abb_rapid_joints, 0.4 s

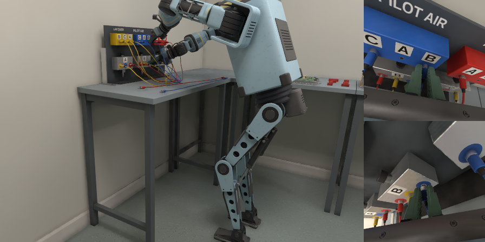R joints 113 22 -116 86 13 -37 -41, 690 -51 956, 83 34 -43, 2 -81 -59, 11. L joints 129 2 -111 72 59 -56 -87, 692 -47 1093, 80 -10 -59, 0 -99 17, 11. Torso joints 445. Base. Camera -444 1465 1107, 49 -83 -28, -86 -52 3
T_ROB_R: MoveAbsJ [113.2,22.4,-116.0,86.2,13.0,-36.5,-40.6], vmax, fine, tool0;
T_ROB_R: g_MoveTo 11.3;
T_ROB_L: MoveAbsJ [129.3,1.8,-111.2,71.6,58.6,-55.6,-87.4], vmax, fine, tool0;
T_ROB_L: g_MoveTo 11.3;
Set_torso [445.1];
Set_base [0.0,0.0,0.0];

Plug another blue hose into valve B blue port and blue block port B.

T_ROB_R: MoveAbsJ [112.1,22.2,-115.2,85.9,10.9,-38.5,-39.7], vmax, fine, tool0;
T_ROB_R: g_MoveTo 0.3;
T_ROB_L: MoveAbsJ [129.3,1.7,-111.2,71.6,58.6,-55.6,-87.4], vmax, fine, tool0;
T_ROB_L: g_MoveTo 0.3;
Set_base [-0.3,-0.1,0.0];
